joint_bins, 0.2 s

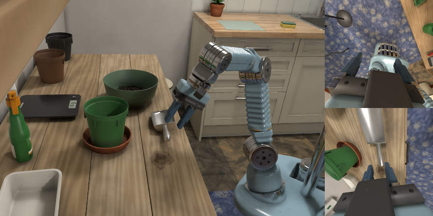R joints 52 -7 54 80 -31 81 134, 454 -373 939, 38 -29 -88, -58 66 -47, 35. L joints -22 11 3 63 -20 113 18, 425 203 943, 0 0 -100, 0 -100 0, 94. Torso joints 248. Camera 1144 68 1420, -72 -51 -47, -60 80 5

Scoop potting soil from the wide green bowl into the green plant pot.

127 136 137 128 117 136 138 94 128 128 128 128 128 128 128 255 128
